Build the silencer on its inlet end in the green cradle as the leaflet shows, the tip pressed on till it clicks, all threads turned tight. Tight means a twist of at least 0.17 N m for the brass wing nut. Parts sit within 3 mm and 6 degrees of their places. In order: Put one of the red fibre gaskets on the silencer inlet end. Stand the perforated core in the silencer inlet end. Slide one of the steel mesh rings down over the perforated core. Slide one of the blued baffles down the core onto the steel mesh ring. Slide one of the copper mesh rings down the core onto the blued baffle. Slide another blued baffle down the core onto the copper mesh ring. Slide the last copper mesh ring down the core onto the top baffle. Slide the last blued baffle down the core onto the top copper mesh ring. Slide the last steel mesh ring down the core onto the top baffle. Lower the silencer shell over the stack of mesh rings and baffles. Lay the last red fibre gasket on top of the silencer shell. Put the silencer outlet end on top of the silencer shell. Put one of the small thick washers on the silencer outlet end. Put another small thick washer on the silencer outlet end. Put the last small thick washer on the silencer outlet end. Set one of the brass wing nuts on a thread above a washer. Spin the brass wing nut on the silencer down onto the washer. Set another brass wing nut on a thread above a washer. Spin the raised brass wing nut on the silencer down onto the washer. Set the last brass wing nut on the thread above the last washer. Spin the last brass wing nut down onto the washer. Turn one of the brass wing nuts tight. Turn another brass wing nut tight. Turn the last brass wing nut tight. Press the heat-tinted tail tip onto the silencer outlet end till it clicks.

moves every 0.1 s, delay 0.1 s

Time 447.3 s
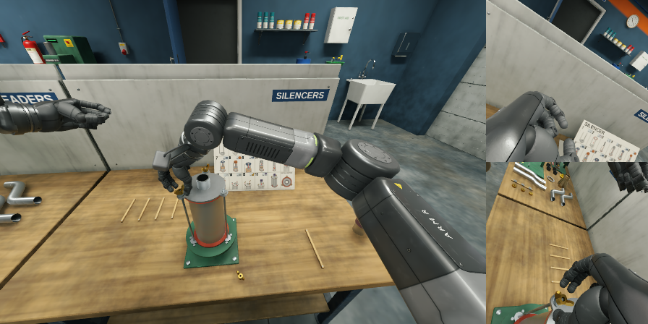C534 R457580337500600500410499543031t515524624i524570625m506570625r490541564l478539558e556550319 L410540368585534539541500409007t518469607i518437608m507456574r490460566l478461559e382585275 E495531

R496496497
R495495497r500499501l500500501
R495495497
R497496497
R498497497
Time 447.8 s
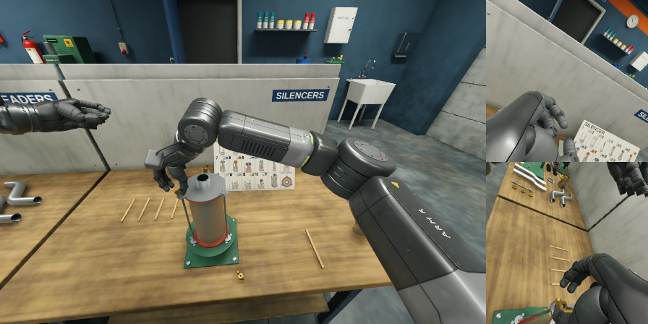C534 R455578336500600500410499543031t515524624i524570625m506570625r490540566l479539559e553549319 L410541368585534539541500409007t518469607i518437608m507456574r490460566l478461559e382585275 E495531

hold
hold
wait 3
R503499499
hold
hold
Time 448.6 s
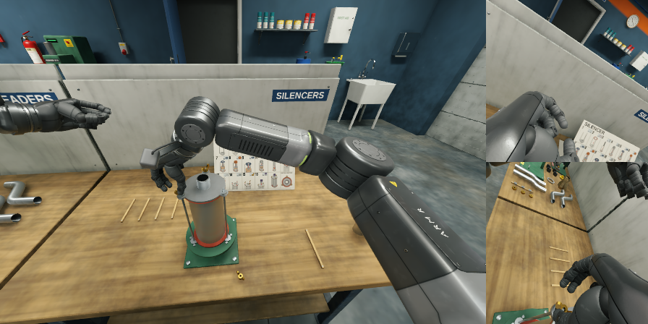C534 R454578336500600501410499543031t515524624i524570625m506570625r490540566l479539559e553549319 L410540368585534539541500409007t518469607i518437608m507456574r490460566l478461559e382585275 E495531

hold
R491499498
R482500498
R481500506
R487499515
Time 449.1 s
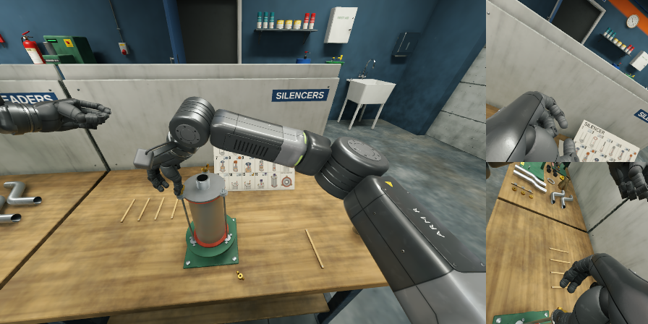C534 R451578336500600500410500543032t514523624i524570625m506570625r490540566l479539559e549549318 L410540368585534539541500409007t518469607i518437608m507456574r490460566l478461559e381585275 E495531

R499499520500500501500
R510499519t500502500
R520499511
R524499501
R520499489t498499500
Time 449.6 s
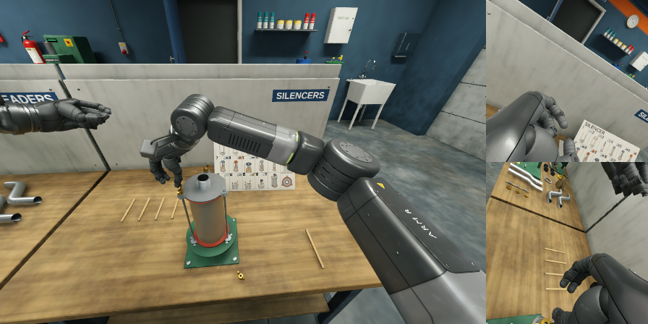C534 R451578344499600500410499543029t516525624i524570625m506570625r490540566l479539559e548550318 L410541368585534539542500409007t518469607i518437608m507456574r490460566l478461559e382585275 E495531

R512499480t498498500e514497500
R500499477t499497500
R489499480
R481499490t502498500
R479499501
